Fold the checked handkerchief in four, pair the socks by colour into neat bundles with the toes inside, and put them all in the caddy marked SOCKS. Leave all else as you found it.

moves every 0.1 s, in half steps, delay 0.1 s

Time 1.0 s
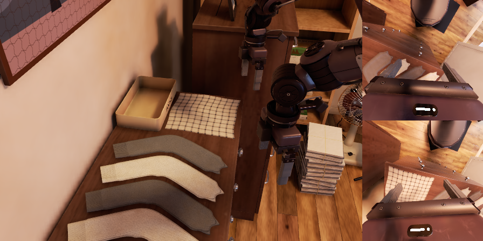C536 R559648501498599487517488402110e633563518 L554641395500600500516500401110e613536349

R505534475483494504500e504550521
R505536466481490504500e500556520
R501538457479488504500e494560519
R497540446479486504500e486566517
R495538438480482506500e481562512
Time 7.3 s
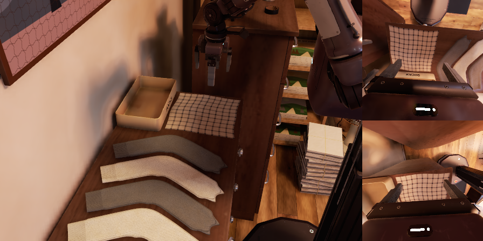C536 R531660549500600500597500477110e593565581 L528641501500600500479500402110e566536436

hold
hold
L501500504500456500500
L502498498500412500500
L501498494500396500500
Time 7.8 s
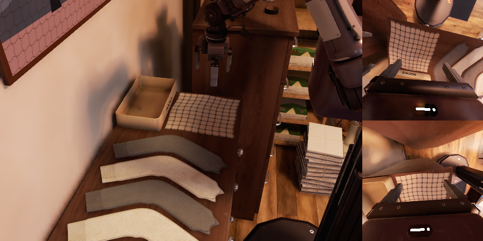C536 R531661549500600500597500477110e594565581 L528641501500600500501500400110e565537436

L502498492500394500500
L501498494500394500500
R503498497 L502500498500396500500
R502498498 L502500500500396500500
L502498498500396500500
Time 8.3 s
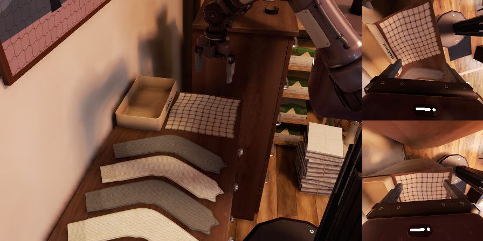C536 R531660549500600500597500477110e594565581 L528641501501600500590499456110e555543432

L503498497500396500500
L503500495500394500500
L501500496500394502500
L502498498500396500500
L502498498500396500500e482522500
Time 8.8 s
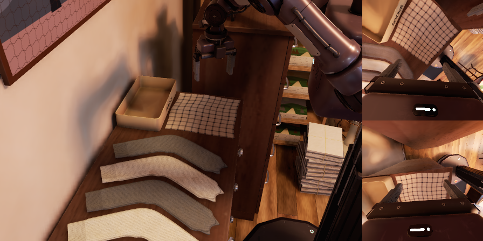C536 R531660549500600500597500477110e594565581 L528641501500600500586499551110e547550429

L503500497500396500500
L503500497500396500500
L503498497500396500500e489516504
L500498498500394500500e497506505
R503498497500500500460 L503500497500400500460e501500506
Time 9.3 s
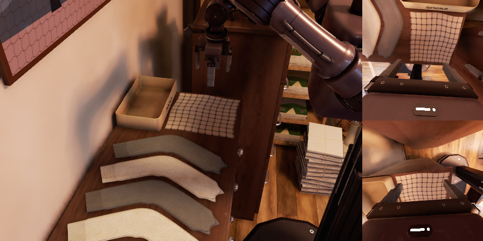C536 R531660549500600500597500477110e594565581 L528641501500600501514499599110e544554428

R501502494500500500460 L501508494500424500460
R500506492500500500460 L495516493500450500460
R498508491 L492524490500462500460e489518502
R498508489 L490530490500464500467
R501510488500500500460 L490534488500466500500
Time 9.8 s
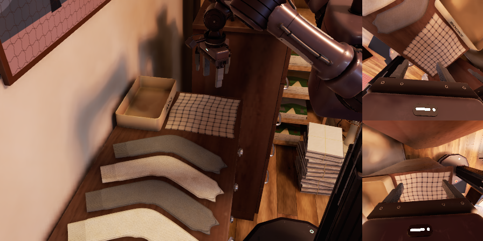C536 R531662547501600500597499477089e592566580 L526647500500600500453500588060e541558428

R501510488500500500467e486514499 L488536487500466500500
R499512487e485520501 L488538487500464500500
R499514487e484518499 L486540487500464500500
R497514487e482514496 L486540487500464500500
R497514485e483508494 L486540487500466502500
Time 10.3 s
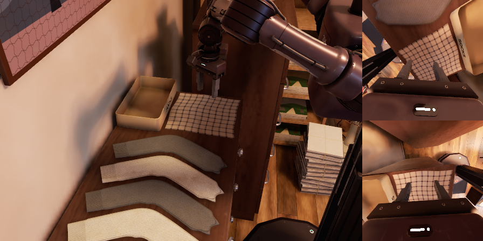C536 R530666545501600500597499477056e590569581 L522656497500600500428500570056e537564427

R499512485 L486540487500466502500
R499510487 L488538487502464500500
R498510489 L490534488502464500500
R500510490 L490530488500464500500
R500508492 L492524490500464500500
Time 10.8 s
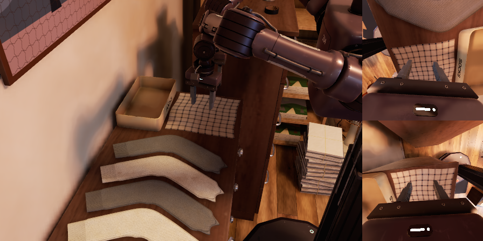C536 R529669542501600500597499477056e587570579 L518667494500600500409500542056e533572425

R500506492 L495518493500468500500
L497510495500480500500
hold
hold
hold
hold
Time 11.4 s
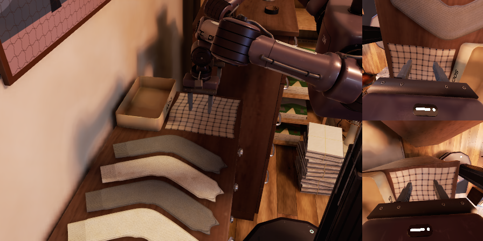C536 R528671541501600499597499477056e585571579 L517671494500600500403500523056e532576425

L503498497
L505498495
L506496493
hold
hold
R503502497 L500502498
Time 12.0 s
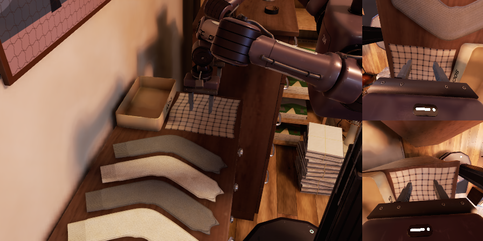C536 R528671541501600499597499477056e585571579 L517670493500600500403500523056e532576424

R501520496500502502500e491520502 L500520498
R501538496e485536503 L501540496
R501552496e482538500 L499556496
R501558496502500500500 L499562496
R501560496 L499560496e497532516
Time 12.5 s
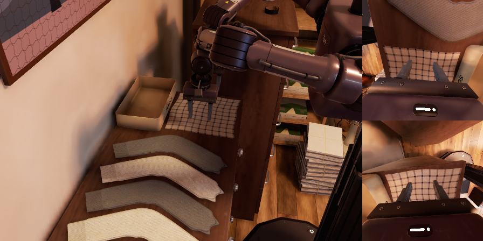C536 R528680541500600499597500476056e583577580 L517680493500600500403500523056e531580425

R501554494 L499554496
R503540495 L503542497
R504526499e494524501 L502528498
R502514498 L503516497
R502514498500502500490 L503516497500500500490
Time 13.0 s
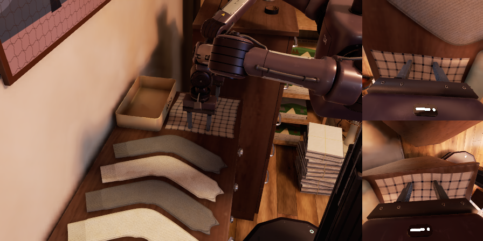C536 R528690540500600500597500476055e580583579 L516690493500600500403500523055e530587428

R502514498500502500490 L503516497500500500490
R502514498500500502490 L503516497500500500490
L503516497500500500490
R502514500500500502490 L500516498500500500490
R500514500500500500490 L500516498500500500490
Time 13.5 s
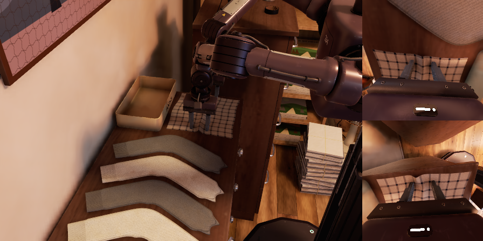C536 R528690540500600500597500476046e579584579 L517690493500600500403500523046e530587428

R500514500500500502490 L501516496500500500490
R500514500500500502490 L501516496500500500490
R502514502500502500490 L501516496500500500490
R502514502500502500490 L501516496500500500490
R502514502502500502490 L501516496500500500490
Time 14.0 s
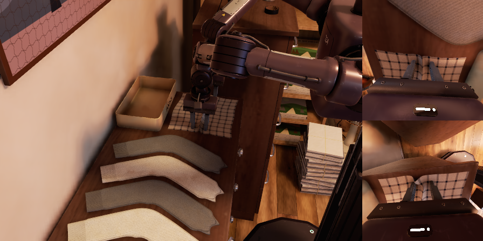C536 R528690540500600500597500475036e579584578 L517690493500600500403500524027e530587428

L501516496500500500490
R500514502500500500490 L501516496500500500490
R500514502500500500490 L501516496500500500490
R500514502500500502491
R502514502500500502492 L501516496500500500491
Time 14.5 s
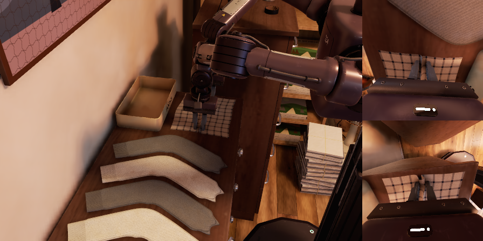C536 R528690540500600500597500476010e579584578 L517690493500600500403500524018e530587428

R502514502500500500495 L501516496500500500491
L501516496500500500495
L499516496500500500495
hold
hold
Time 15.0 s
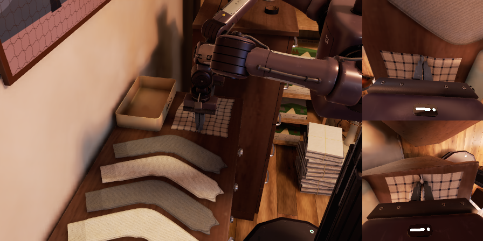C536 R528690540499600500597501476002e579584579 L517690493499600500403499524002e530587428

hold
hold
hold
R503514503500500500490
hold
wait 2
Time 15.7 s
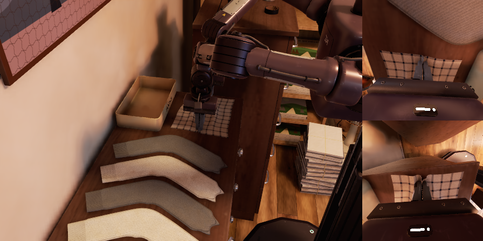C536 R528690540499600500597501476002e580584579 L517690493499600500403499524002e530587428

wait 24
R502494502503500507500 L499496496503500507500
R502472502505500515500 L499472496503500515500
R502436498504500519500 L502438498506500520500
R509410498506500522500 L507410495505500524500e509440477
R505400497507500524500 L503400495505500524500e514436484
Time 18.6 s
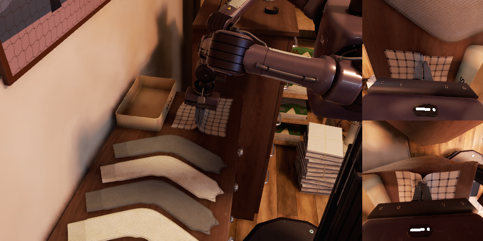C536 R528679540486599503596515476002e588579584 L516679493486599504404486524002e531579423

R494404501508500522500 L492404498505500524500e514444483
R468416507506502522500 L468418505506500522500e514456491
R447434511506502522500 L447434509506498522500
R442458514506500522500 L440458512506498522500
R450480512506500522500e497494495 L449480510504500521500
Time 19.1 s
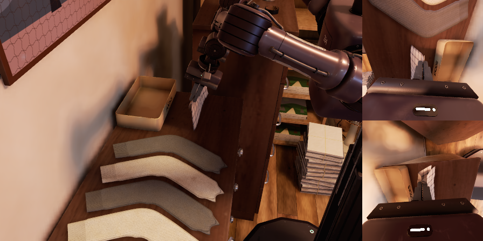C536 R520659542467594508591534477002e594573585 L508659495467594508409466522002e534568420

R472494504505500515500 L472494504503500515500
hold
R505498497
hold
L501500496
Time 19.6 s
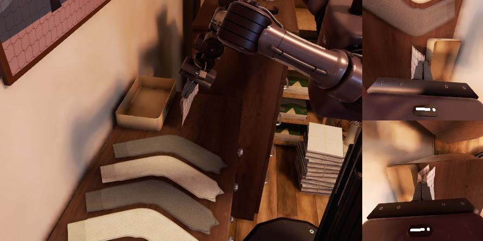C536 R515657543459591510588542478002e595573585 L503657496459591510412458521002e535567420

hold
hold
hold
hold
hold
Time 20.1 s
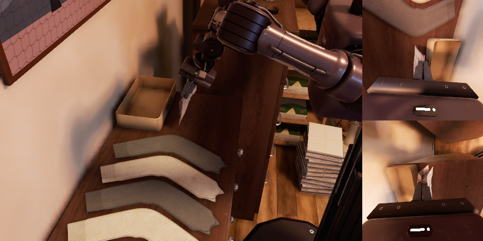C536 R515658543459591510588542478002e595573585 L503658496460591510412458521002e535567420

hold
hold
hold
hold
hold
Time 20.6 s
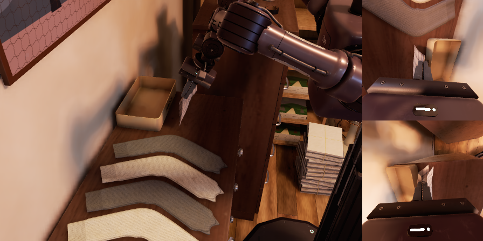C536 R515658543459591510588542478002e595573585 L503658496460591510412458521002e535567420

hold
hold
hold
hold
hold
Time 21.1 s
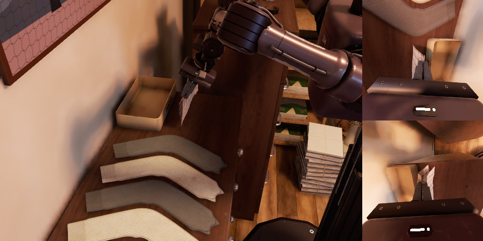C536 R515658543459591510588542478002e595573585 L503658496460591510412458521002e535567420

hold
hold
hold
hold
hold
